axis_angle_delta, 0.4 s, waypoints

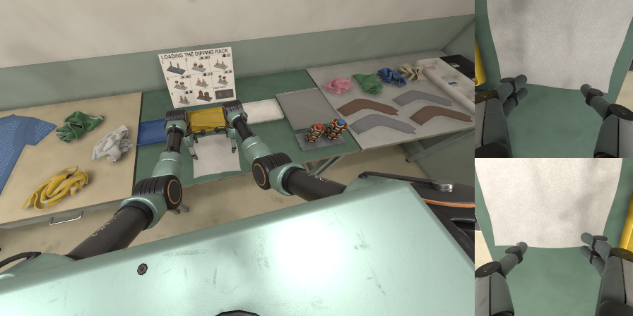R 592 -96 66, 0 5 -100, 100 -1 0, 83, tips 0 -51 146, 12 49 147, -12 50 147. L 596 97 65, 0 -5 -100, -100 1 0, 84, tips 0 51 145, 12 -49 147, -12 -50 147. Base. Camera 119 -15 769, 47 -11 -88, -23 -97 0

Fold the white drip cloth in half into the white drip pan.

right position: -1.2 -0.4 -2.5; rotation: -0.12 -0.36 -0.93 1.3; gripper: 8.4; thumb: 0.0 0.1 0.0; index: 0.0 0.0 0.0; middle: 0.0 0.0 0.0
left position: -0.8 -0.4 -2.7; rotation: 0.16 -0.19 -0.97 1.3; gripper: 8.4; thumb: 0.0 0.0 0.0; index: 0.0 0.0 0.0; middle: 0.0 0.0 0.0
